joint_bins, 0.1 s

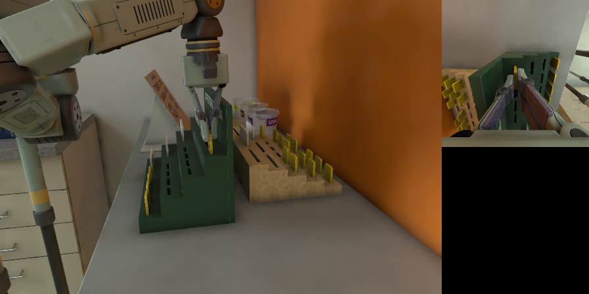R joints 86 108 -63 120 -61 102 130, 566 -130 195, 3 0 -100, -100 -2 -3, 4. Torso joints 617. Base. Camera 504 -763 359, 13 95 -30, 99 -14 -4

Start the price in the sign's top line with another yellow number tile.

128 128 128 128 128 128 128 40 128 128 128 128
